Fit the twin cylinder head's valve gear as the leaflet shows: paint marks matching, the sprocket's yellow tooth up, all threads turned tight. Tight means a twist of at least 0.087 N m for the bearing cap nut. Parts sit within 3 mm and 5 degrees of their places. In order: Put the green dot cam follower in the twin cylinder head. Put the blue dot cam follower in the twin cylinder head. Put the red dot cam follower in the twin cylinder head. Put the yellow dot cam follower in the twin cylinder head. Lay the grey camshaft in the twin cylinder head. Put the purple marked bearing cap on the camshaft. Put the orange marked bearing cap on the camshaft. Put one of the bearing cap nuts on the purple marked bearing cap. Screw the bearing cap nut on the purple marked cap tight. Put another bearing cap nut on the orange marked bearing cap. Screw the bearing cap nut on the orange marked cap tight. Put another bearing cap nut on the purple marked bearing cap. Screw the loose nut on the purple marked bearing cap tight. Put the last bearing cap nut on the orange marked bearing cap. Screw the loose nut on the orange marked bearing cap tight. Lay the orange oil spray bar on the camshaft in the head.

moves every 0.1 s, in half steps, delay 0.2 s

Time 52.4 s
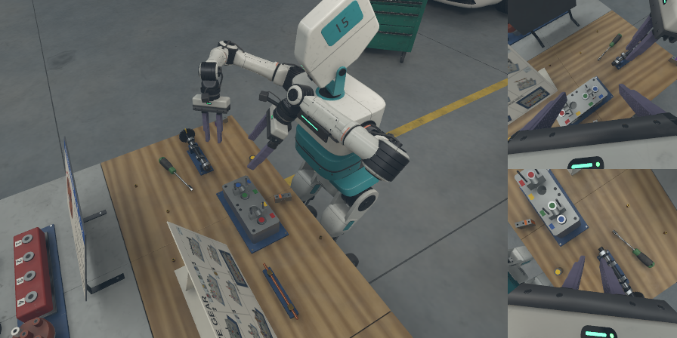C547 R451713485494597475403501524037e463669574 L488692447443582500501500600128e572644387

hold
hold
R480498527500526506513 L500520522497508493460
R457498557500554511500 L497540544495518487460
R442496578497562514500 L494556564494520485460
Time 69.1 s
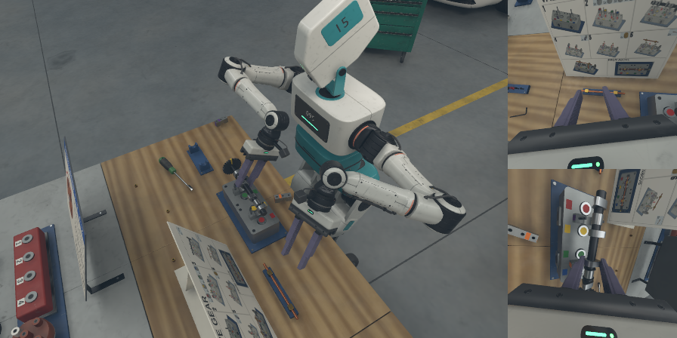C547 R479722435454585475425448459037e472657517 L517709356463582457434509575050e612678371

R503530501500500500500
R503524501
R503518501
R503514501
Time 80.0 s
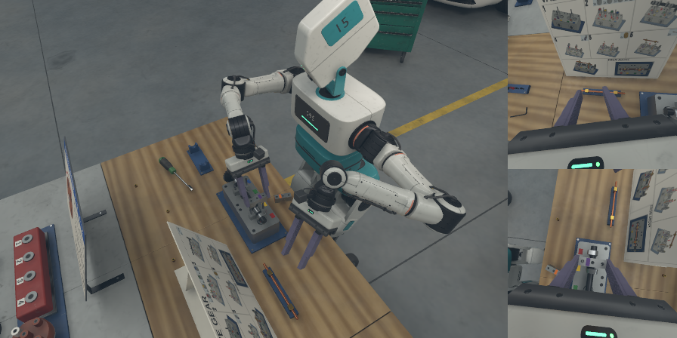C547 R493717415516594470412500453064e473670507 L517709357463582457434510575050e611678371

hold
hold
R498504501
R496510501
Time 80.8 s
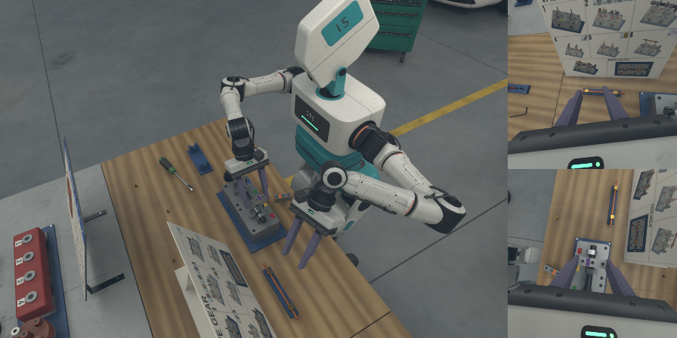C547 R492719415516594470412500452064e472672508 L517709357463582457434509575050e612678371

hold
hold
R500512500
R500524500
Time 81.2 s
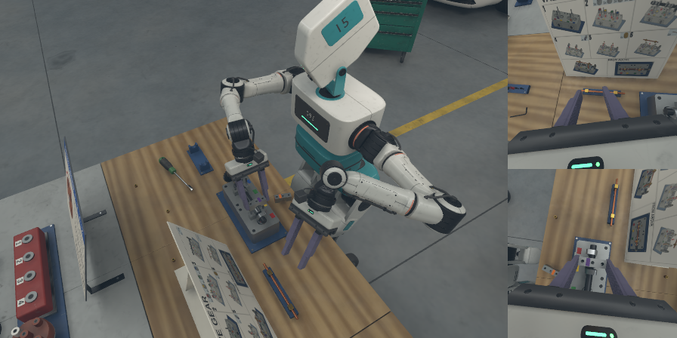C547 R492721415516594470412500452064e472672508 L517709357463582457434509575050e612678371

R498530501
R498528501
R500520500
R500514500
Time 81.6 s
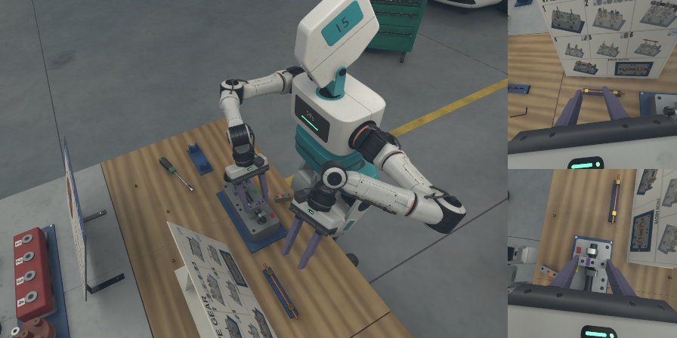C547 R492726415516594470412500452064e471674508 L517709357463582457434509575050e612678371

R500508500
hold
hold
R500500500500500500511
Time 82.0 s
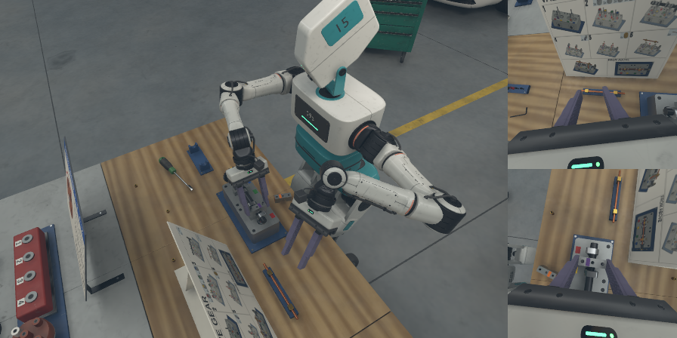C547 R492729415516594470412500452064e470676508 L517709357463582457434510575050e612678371

hold
hold
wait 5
R500480500
R500458500
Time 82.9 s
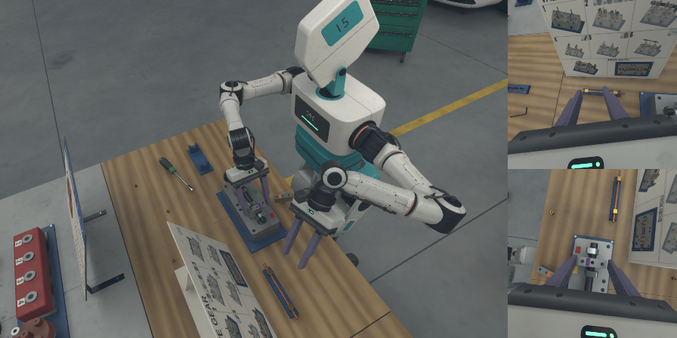C547 R492729415516594470412500452075e470676508 L517709357463582457434510575050e612678371

R501436502
R500424500
R500430500
R500444500
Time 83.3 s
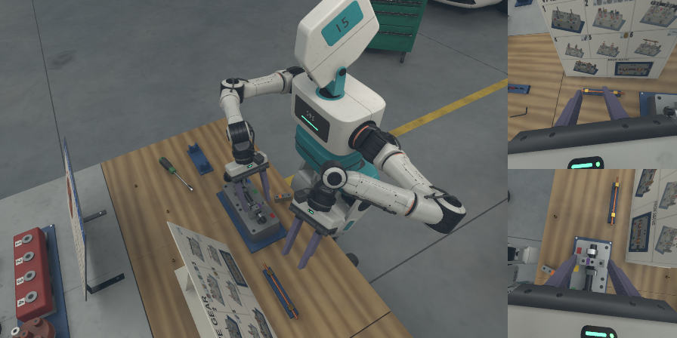C547 R492720415516594470412500452075e472672508 L517709357463582457434510575050e612678371

R500468500
R500490500
hold
hold
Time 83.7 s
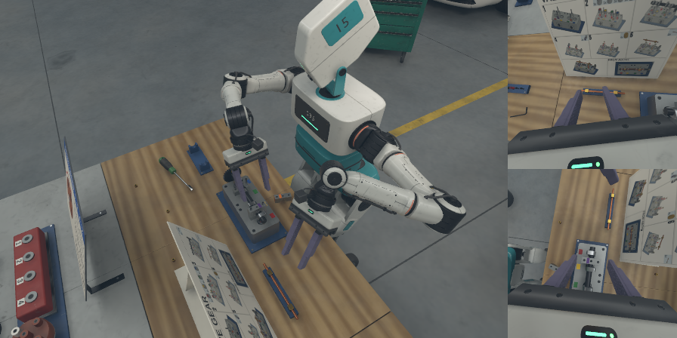C547 R492708415516594470412500452075e475666507 L517709357463582457434510575050e612678371

B500500503
R500500500 B500500513
B500500526
R503500497 B500500539
L504500499 B500500550
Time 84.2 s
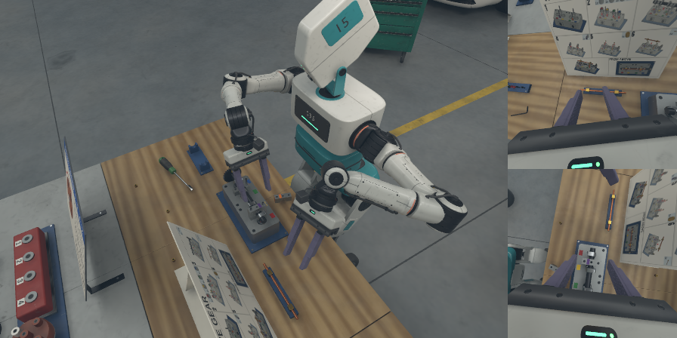C547 R493708413516594470413500451075e475666505 L519709356464582456433510574050e614678372

B500500559
B500500566
B500500570
L502500499 B500500572
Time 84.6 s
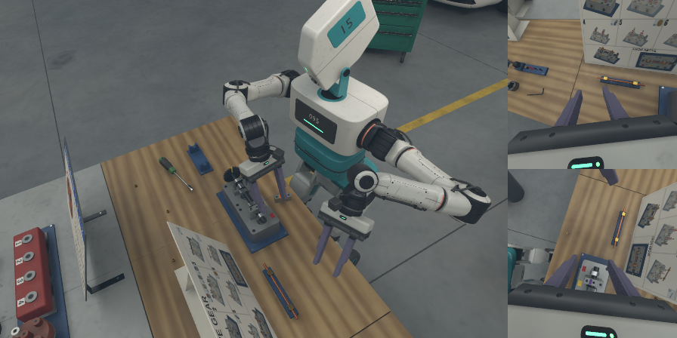C547 R508708402521594473421500438075e476666490 L542709349470582451423510563050e633678379

B500500572
B500500569
B500500562
L498500501 B500500554
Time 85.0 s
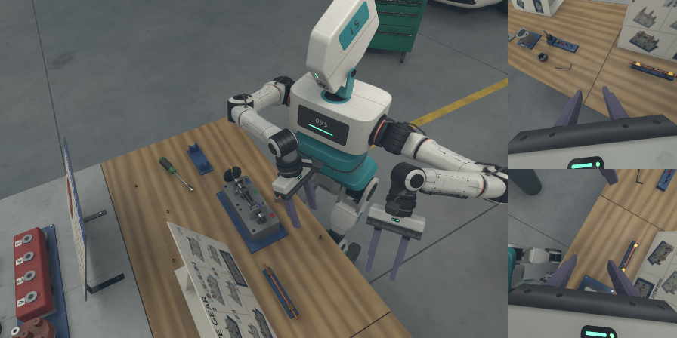C547 R532708390526594479437500422075e482666468 L578709346482582446411509544050e660678396

B500500545
B500500533
L498500501 B500500520
R498500501 L496500500
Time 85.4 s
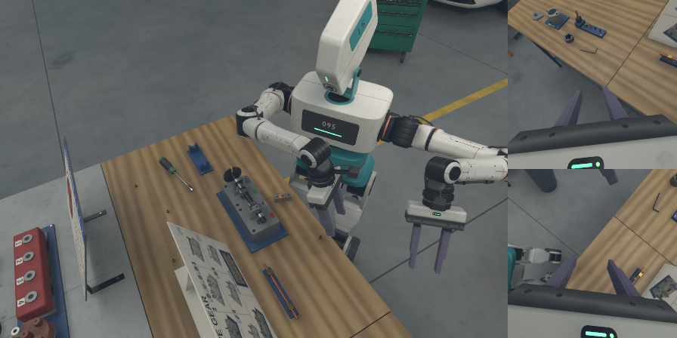C547 R553708384529594483451500413075e490666453 L605709349491582444404509528050e677678412

R496500501
hold
hold
hold
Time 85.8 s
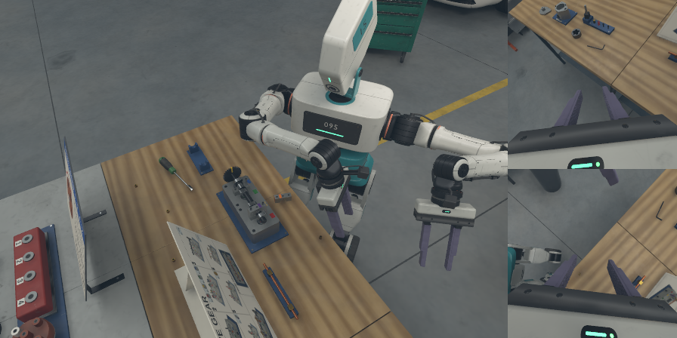C547 R557708384530594484454500411075e491666450 L610709350493582443404509525050e680678416

hold
R497502503500498500471
R486510520500490506500
R471520541500484511500
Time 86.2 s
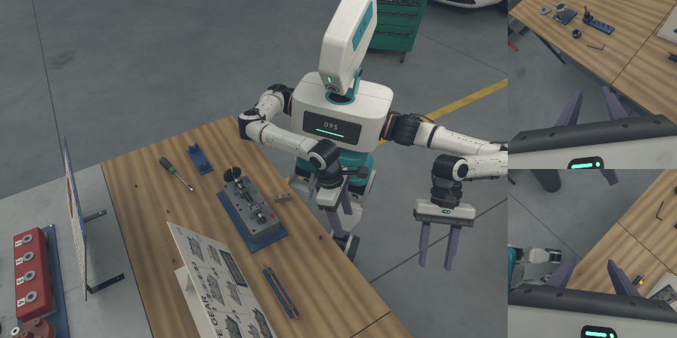C547 R557708384530594484454500411075e491666450 L610709350494582443404510525050e680678415

R456530559499480513500
R448536571499478515500
R445538576501478515500
R446540578502478512500
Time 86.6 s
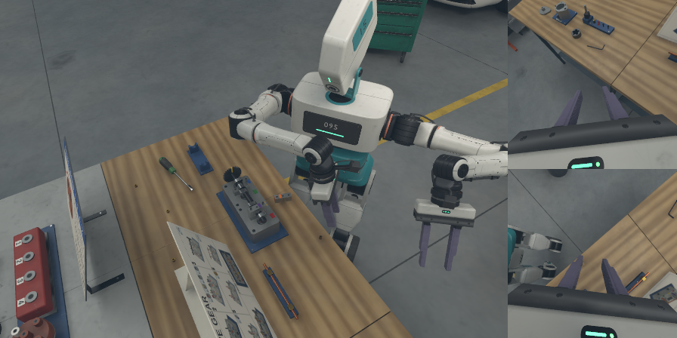C547 R549713394524596487466495406046e483667453 L610709350493582443404509525050e680678415

R444540579504478511500
R444540579505478513500
R446540578505478513500
R446540578505478513500
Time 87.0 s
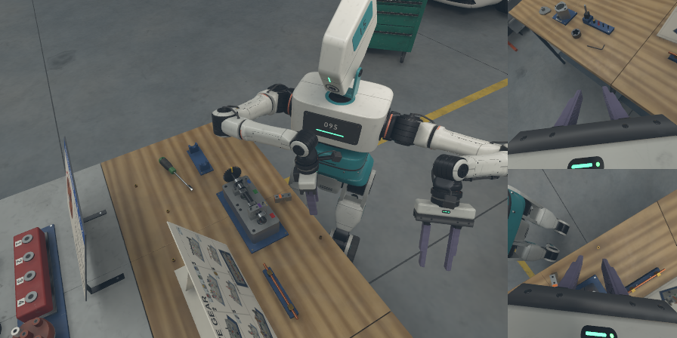C547 R537722412516598491483493402046e469670461 L610709350493582443404509525050e680678416

R444538577505478513500
R444538577507478512500
R445540576507478512500e459510545
R450542572506478511500
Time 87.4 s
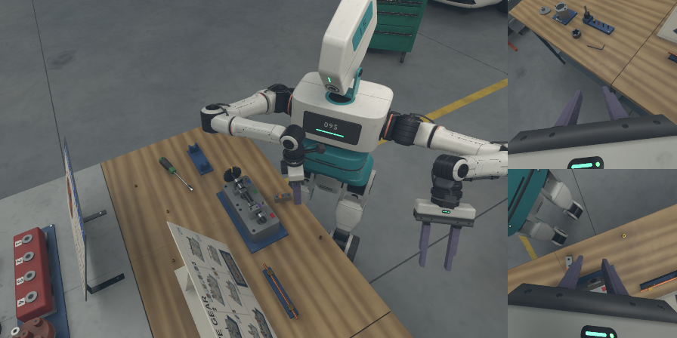C547 R525731429508600495501495400046e458674470 L610709350493582443404509525050e680678416

R462544553505484509500
R478544532505490507500
R490526514
R498508505
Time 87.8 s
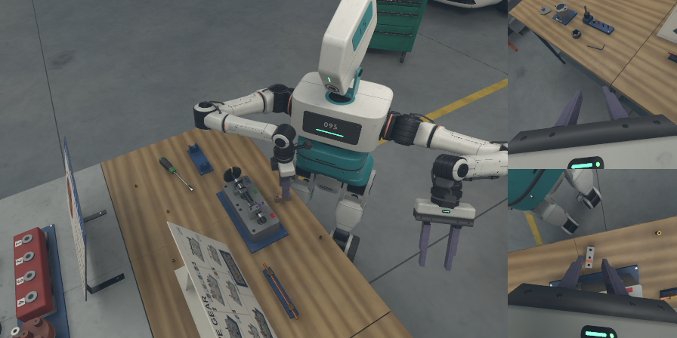C547 R516740443501600499515499401046e450677479 L610709350493582443404509525050e680678415

hold
hold
R499516498500498500500
R501530497
R499534498
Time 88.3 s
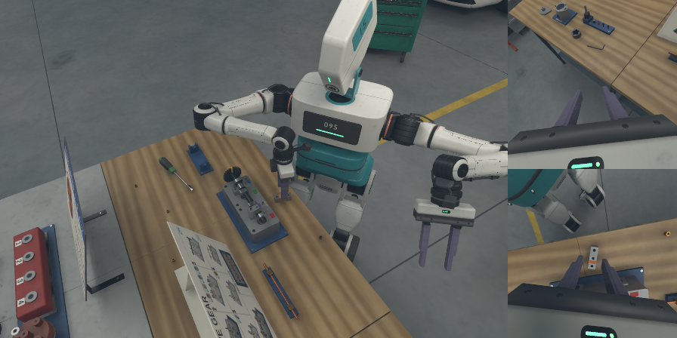C547 R515743444500600500516500401046e449679480 L610709350494582443404509525050e680678415

R499528498
R500516500
hold
R500500500501500502500
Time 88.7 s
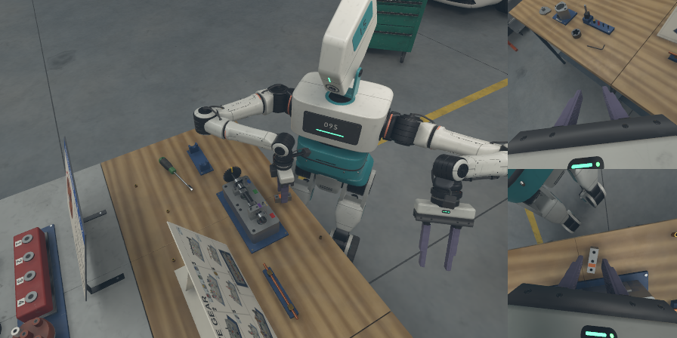C547 R515749444500600500517500401046e449683479 L610709350494582443404510525050e680678415

R500500500
hold
R500500500500500500460
R500500500500500500460
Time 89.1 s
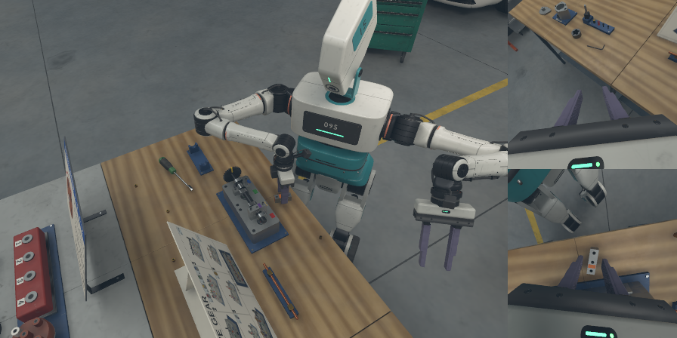C547 R515750444499600500517500401046e449683479 L610709350494582443404509525050e680678415

R500500500500500500460
R500500500500500500460
R500500500499500498477
hold
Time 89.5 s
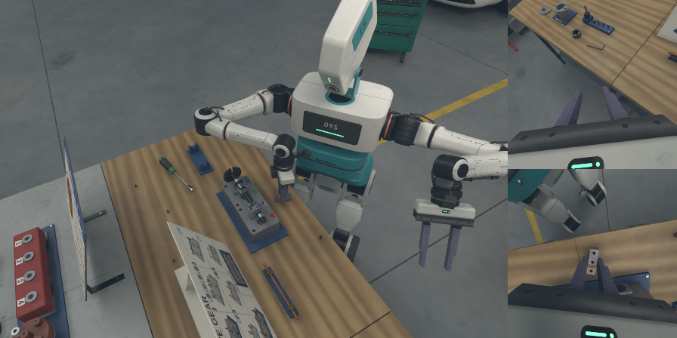C547 R515750444499600500517500401019e449683479 L610709350494582443404510525050e680678415

R500500500500500500500
hold
hold
hold
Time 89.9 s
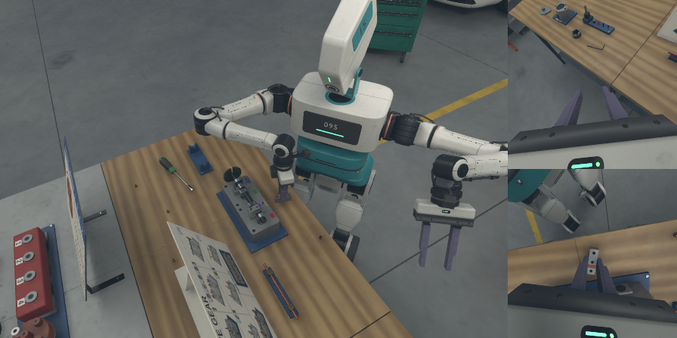C547 R515750444500600500517500401019e449683479 L610709350494582443404510525050e680678415

hold
R500482500500502500500
R500464500500508500500
R493450498500524500500
R485444499502542499500
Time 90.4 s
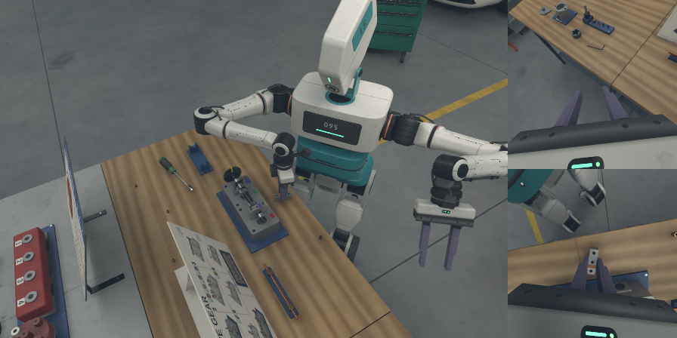C547 R515747444500600500515500401019e449682479 L610709350494582443404510525050e680678415

R483450500502554499500
R480458499500560500500e495468521
R480460499500562500500
R480462499501562502500
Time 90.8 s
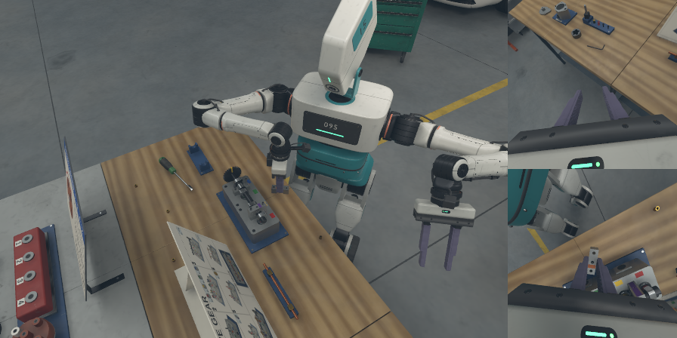C547 R512736444500600500481500402019e448677482 L610709350494582443404510525050e680678415

R478462500501562502500
R478462500500562500500
R478462498500562500500
R476462498500562500500
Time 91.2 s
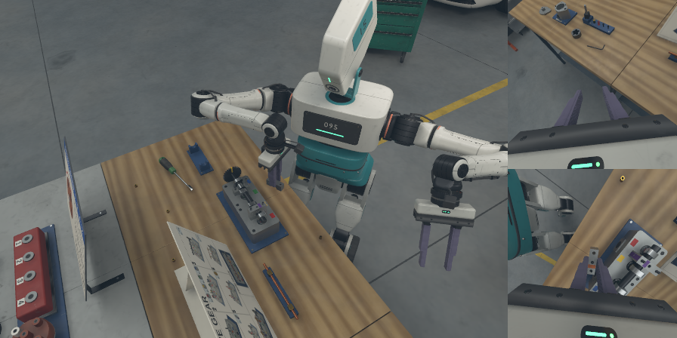C547 R508727444500600500437500422019e447671487 L610709350494582443404509525050e680678415

R477464500501562502500e498472524
R476464498501562502500
R471466498500562500500
R468470499500562500500
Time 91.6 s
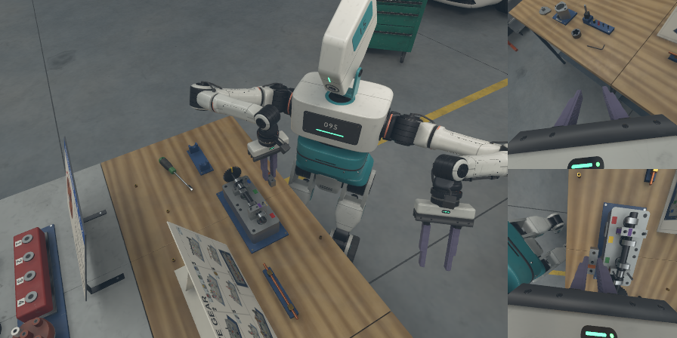C547 R502719444500600500408500461019e447665492 L610709350494582443404510525050e680678415

R466474500501562502500
R465476498501562502500
R463482497500562500500
R459488498500562500500e495492527
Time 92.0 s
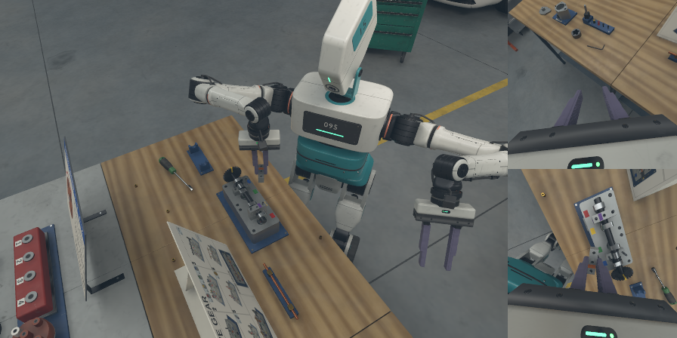C547 R495712443500600500400500508019e446662497 L610709350494582443404509525050e680678415

R456492497501562502500
R456496497501562502500
R459502498501562502500
R461508500498560501500
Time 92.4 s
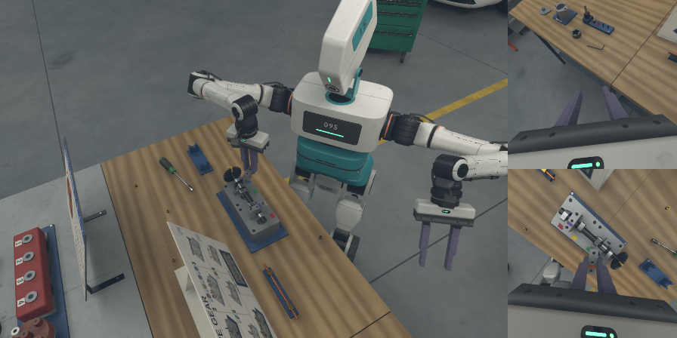C547 R486710443500600500416500554019e445661502 L610709350494582443404509525050e680678415

R468520499498554501500
R476532498501542502500
R487524499501524502500
hold
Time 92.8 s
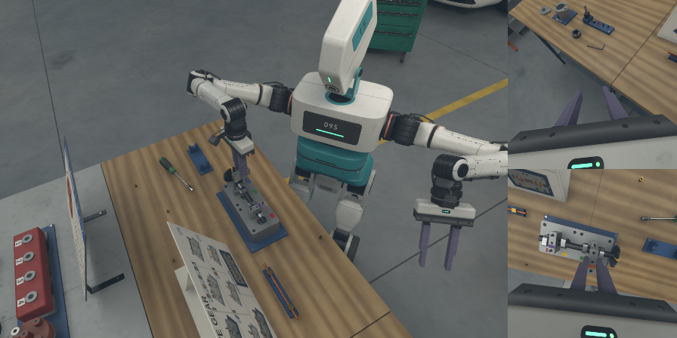C547 R478713443500600500447500585019e443663507 L610709350494582443404509525050e680678415

hold
hold
R502504499
R504510499500498500500
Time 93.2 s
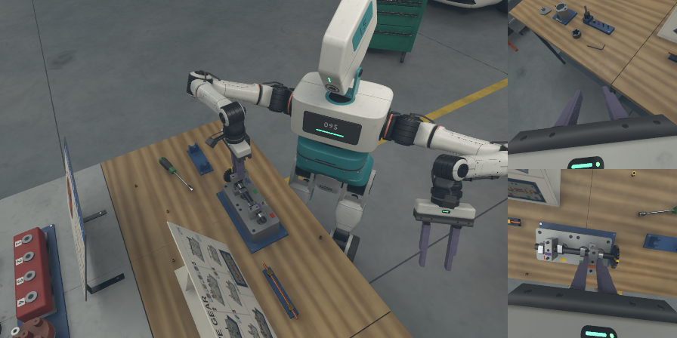C547 R477715443500600500453500588019e443664508 L610709350494582443404509525050e680678415

R504516499
R501518497
R499512498
hold
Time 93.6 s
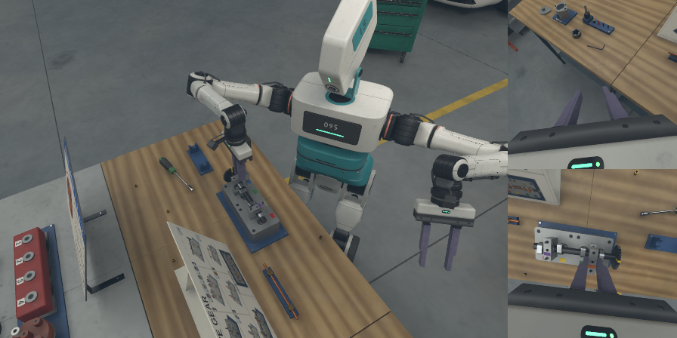C547 R477718443499600500452500588019e443665507 L610709350494582443404509525050e680678415

hold
hold
R500512500
R500524500e497504503
R500530500e497506503
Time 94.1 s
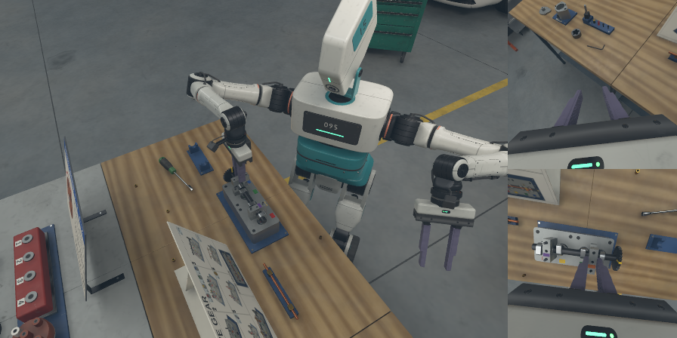C547 R477719442500600500452500588019e442665507 L610709350494582443404510525050e680678415

R500528500e497508503
R501522502
R500514500
R500506500
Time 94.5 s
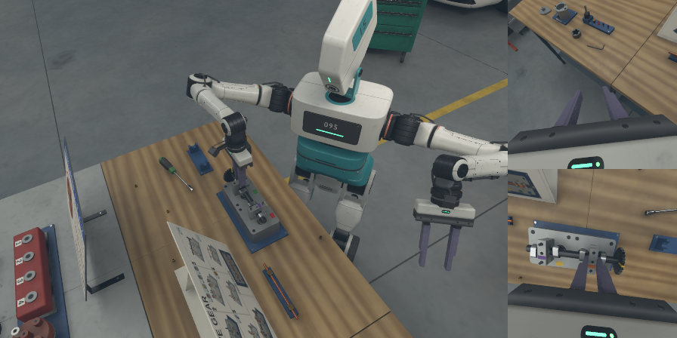C547 R477725442500600500452500588019e442667508 L610709350494582443404510525050e680678415

hold
hold
R503502501500500500510
R503502501500500500505
hold
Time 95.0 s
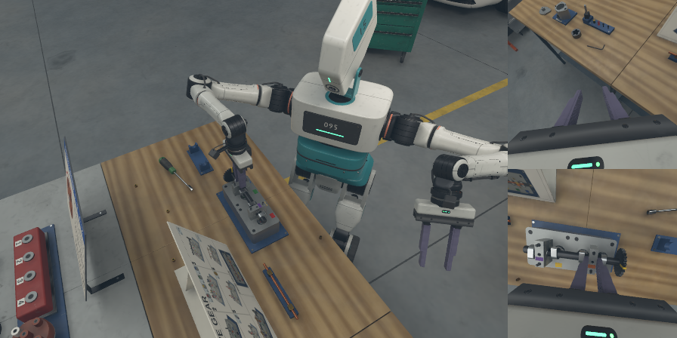C547 R477727442500600500452500588019e442668508 L610709350494582443404510525050e680678415

hold
hold
hold
hold
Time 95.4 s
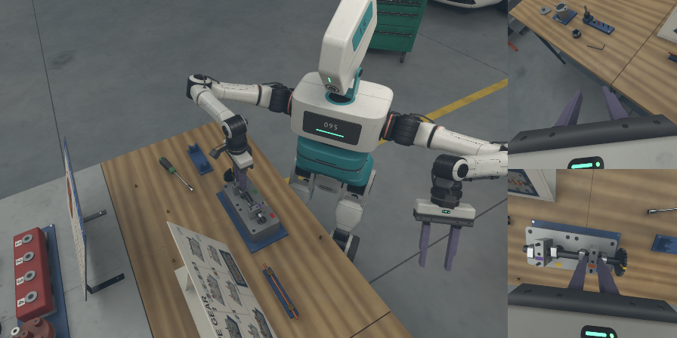C547 R478727443500600500452500588024e442668508 L610709350494582443404510525050e680678415

hold
R497482499
R501464497499498498500
R512454493500486500500
R525452486500474500518
R542468476500458500500
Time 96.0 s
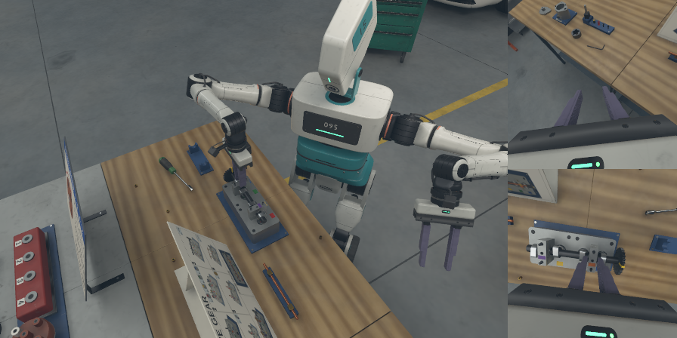C547 R478723442500600500452500587024e442667508 L610709350494582443404510525050e680678415

R556484466500446500500
R563494463502440499500
R563498463500438500500e529486440
R563498463499438498500e529488446
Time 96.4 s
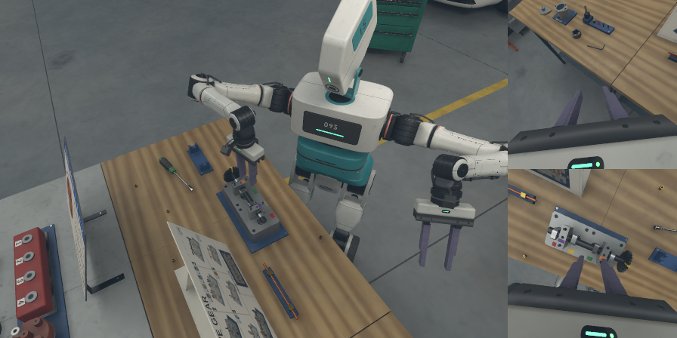C547 R486716437500600500427500569042e446662499 L610709350494582443404510525050e680678415

R564500465499440498500
R563504463497440499500
R563508463497440499500
R562514466499440498500
